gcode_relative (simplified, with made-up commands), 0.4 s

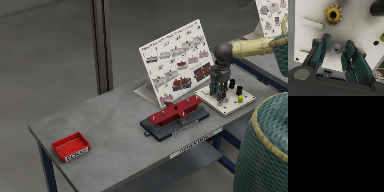R 596 -357 38, 0 -1 -100, -99 11 0, 38. Base. Camera -318 967 1211, 59 -54 -60, -68 -73 0

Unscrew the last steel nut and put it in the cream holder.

G91 G1 X1.2 Y3.4 Z46.3 A0.1 B0.0 C-6.1 S37.6
